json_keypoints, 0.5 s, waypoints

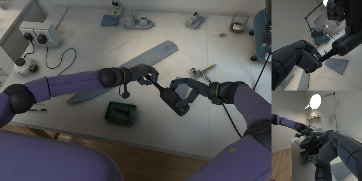R 514 -288 217, -36 71 -61, 75 61 27, 35, tips 19 15 106, 26 65 107, 7 65 107. L 618 -180 155, 24 -41 -88, -64 62 -46, 6, tips 17 -28 105, 26 -50 106, 7 -50 106. Camera 93 -313 896, 52 21 -83, 22 -97 -11
{"right": {"points": [556.3, -372.5, 290.9, 493.2, -304.5, 210.2, 533.9, -271.2, 224.8], "thumb": [19.1, 14.8, 105.7], "index": [26.3, 65.0, 106.6], "middle": [7.2, 64.9, 106.6]}, "left": {"points": [589.1, -131.4, 260.4, 609.4, -171.9, 148.5, 626.2, -188.2, 160.6], "thumb": [16.8, -27.7, 105.0], "index": [26.3, -49.6, 106.0], "middle": [7.2, -49.6, 106.0]}}

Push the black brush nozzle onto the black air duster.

{"right": {"points": [556.9, -371.3, 292.7, 499.6, -298.5, 213.9, 529.4, -274.2, 224.8], "thumb": [20.5, 53.4, 90.5], "index": [26.3, 39.4, 96.4], "middle": [7.2, 51.2, 102.4]}, "left": {"points": [592.6, -125.0, 264.0, 614.6, -168.2, 153.8, 627.3, -180.6, 163.0], "thumb": [19.3, -49.7, 95.9], "index": [26.3, -35.0, 98.1], "middle": [7.2, -41.0, 102.1]}}
